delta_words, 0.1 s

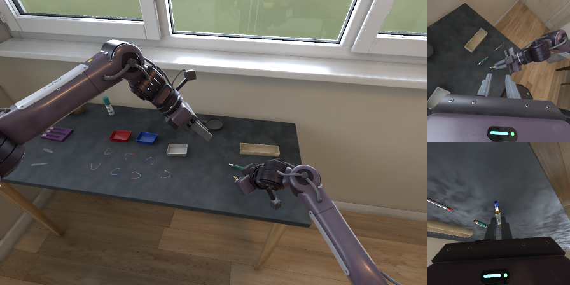R 96 644 432, -31 83 46, -79 4 -61, 9. L -24 429 454, 64 77 -2, 31 -28 -91, 30. Camera 676, 0 72 70, 100 0 0

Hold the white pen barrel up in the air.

R down 10 cw 2 tipleft 3 close 9 L right 0
